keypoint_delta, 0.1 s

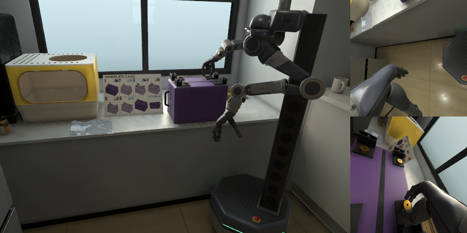R 246 426 1690, -1 100 0, -94 -1 35, 25, tips 16 28 124, 24 68 125, 6 68 125, -10 43 56, -22 42 51. L 284 579 1050, 25 86 -44, 80 -44 -41, 96, tips 15 12 123, 21 -106 124, 4 -106 125, -13 -107 122, -28 -104 102. Base. Camera 1392, 1 41 91, 100 -3 0

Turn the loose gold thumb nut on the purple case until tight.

R500498502506500512492499484t500498500i500499500m500499500r500499501l500499501 L500500500 B500500500
